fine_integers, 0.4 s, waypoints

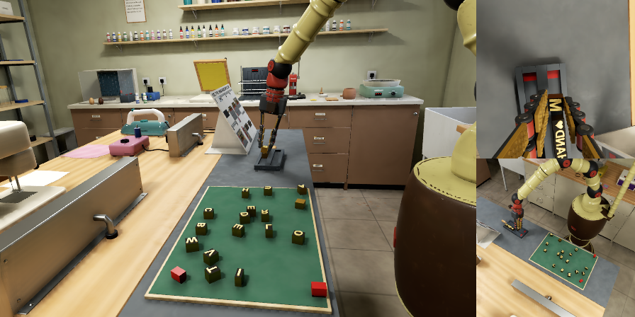R 652 -253 88, 17 6 -98, 96 20 18, 23. Base. Camera 246 771 400, 43 -84 -32, -89 -45 -4
65231,-25272,8814,19125,23583,2360,2345,0,0,0

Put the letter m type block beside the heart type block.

66444,-28659,7979,18532,23690,2648,1759,-3,-3,-5
